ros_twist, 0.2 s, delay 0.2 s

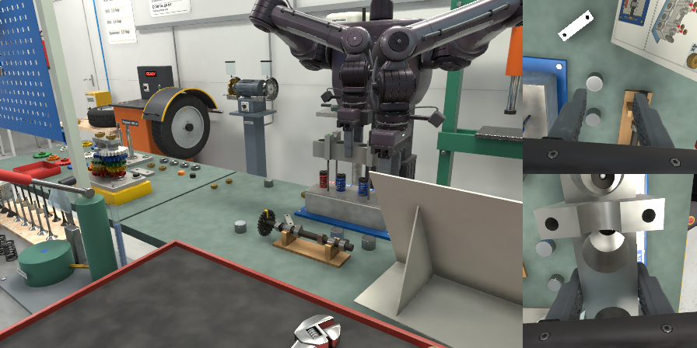R 359 58 1064, 1 0 -100, -100 0 -1, 46. L 522 219 1056, 0 0 -100, 100 0 0, 45. Base. Camera 1321 496 1360, -74 -59 -32, -61 79 -5

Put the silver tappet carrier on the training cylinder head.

right_twist: {linear: {x: -0.001, y: -0.001, z: -0.033}, angular: {x: 0.00, y: 0.00, z: 0.00}}
right_gripper: {position: 0.036}
left_twist: {linear: {x: 0.000, y: 0.000, z: 0.000}, angular: {x: 0.00, y: 0.00, z: 0.00}}
left_gripper: {position: 0.045}
cmd_vel: {linear: {x: 0.000, y: 0.000}, angular: {z: 0.00}}
